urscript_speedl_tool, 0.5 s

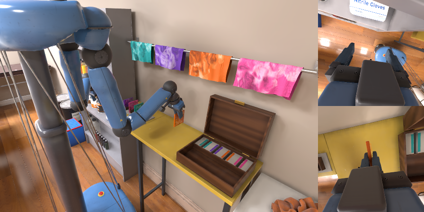R 127 540 973, 30 91 29, 69 1 -73, 12. L -509 641 1390, 17 97 19, 75 0 -66, 94. Base. Camera 693, 0 44 90, 100 -1 0

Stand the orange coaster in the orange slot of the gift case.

speedl(in_tool([0.004, 0.218, 0.001, 0.00, 0.00, 0.00]), a=5) # right
rq_move(255) # right
speedl(in_tool([0.000, 0.000, 0.000, 0.00, 0.00, 0.00]), a=5) # left
rq_move(0) # left
set_base([0.000, 0.000, 0.000])
